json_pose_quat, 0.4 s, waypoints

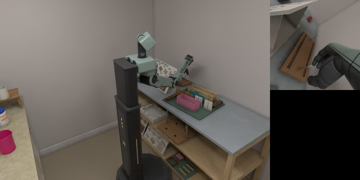R 790 367 172, 35 -3 -94, 16 99 3, 36, tips 19 28 149, 27 84 150, 5 84 150, -16 85 146. Base. Camera -642 -1238 1080, 38 80 -47, 89 -46 -5
{"arm": {"position": [0.790, 0.367, 0.172], "rotation": [0.178, 0.080, 0.981, -0.001], "gripper": 0.036, "thumb": [0.019, 0.028, 0.149], "index": [0.027, 0.084, 0.150], "middle": [0.005, 0.084, 0.150], "ring": [-0.016, 0.085, 0.146]}, "base": [0.000, 0.000, 0.000]}

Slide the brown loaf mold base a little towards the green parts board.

{"arm": {"position": [0.782, 0.388, 0.148], "rotation": [0.344, -0.091, 0.934, 0.041], "gripper": 0.037, "index": [0.028, 0.084, 0.150]}}
